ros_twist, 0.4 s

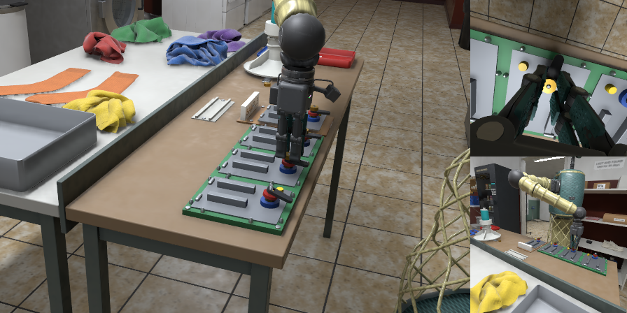R 638 -65 65, 0 0 -100, 60 80 0, 17. Camera 1073 864 515, -29 -86 -42, -95 30 5

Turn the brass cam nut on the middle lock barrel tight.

twist: {linear: {x: 0.000, y: 0.002, z: -0.001}, angular: {x: -0.01, y: 0.01, z: -1.95}}
gripper: {position: 0.000}
